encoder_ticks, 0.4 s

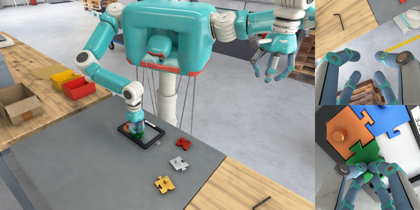R joints 58 14 -78 87 60 -83 -1, 361 -3 39, -1 0 -100, 10 99 0, 8, tips 0 -10 123, 10 0 123, 0 11 123, -11 0 122. L joints 60 101 -38 110 -69 104 -60, 349 459 415, 0 0 -100, 0 -100 0, 35, tips 0 24 123, 24 0 123, 0 -24 123, -24 0 123. Torso joints 598. Base. Camera 976 395 680, -75 -35 -57, -43 90 0
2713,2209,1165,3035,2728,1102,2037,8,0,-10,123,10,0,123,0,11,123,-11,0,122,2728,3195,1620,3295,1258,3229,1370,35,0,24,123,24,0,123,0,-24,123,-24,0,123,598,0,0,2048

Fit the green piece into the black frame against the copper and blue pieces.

2709,2206,1161,3028,2723,1109,2034,0,0,9,111,-17,0,103,-1,-16,104,15,0,104,2728,3195,1620,3295,1258,3229,1370,35,0,25,123,24,0,123,0,-24,123,-24,0,123,598,0,0,2048
